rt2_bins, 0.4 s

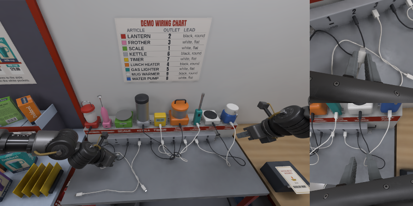R 498 -407 247, 50 12 -86, 24 -97 0, 23. L 526 173 89, 47 -33 -82, -57 -82 0, 16. Base. Head -3 36. Camera 137 -4 694, 81 -4 -59, -5 -100 0

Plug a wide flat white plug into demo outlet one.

0 128 128 128 128 128 128 202 157 147 119 129 128 222 255 128 128 128 128 128
